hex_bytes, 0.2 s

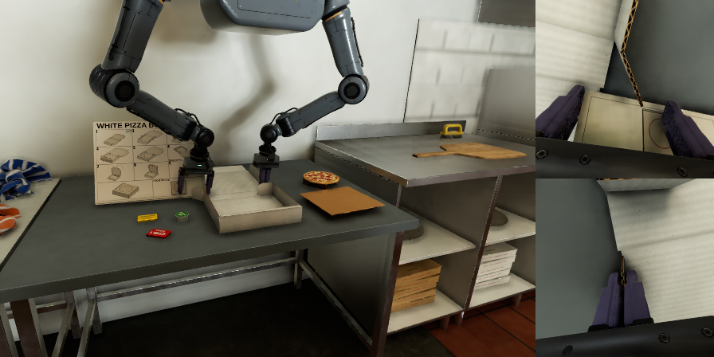R -7 443 1278, -8 100 -2, -93 -9 -37, 8. L -265 431 1148, -18 98 1, -89 -16 -43, 94. Base. Camera 461, 1 31 95, 100 -2 0

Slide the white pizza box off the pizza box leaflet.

800800800800800800FFF800800800800800800019800800800
